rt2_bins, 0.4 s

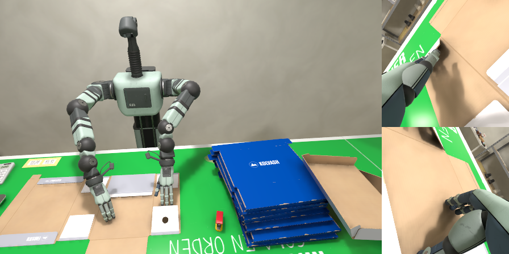R 694 -73 12, 2 1 -100, 86 51 2, 81, tips 13 -8 103, 18 89 104, 3 90 105, -11 90 102. L 635 158 29, -6 -1 -100, -100 -1 6, 24, tips 46 -87 62, 22 -121 81, 4 -127 87, -15 -122 82. Base. Camera 1311 233 766, -85 5 -53, 7 100 -1

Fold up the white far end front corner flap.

0 128 128 127 128 128 128 35 128 128 128 128 128 128 128 128 128 128 128 128 159 129 140 130 91 127 176 128 128 128 128 128 128 127 128 129 128 128 128 128 128 128
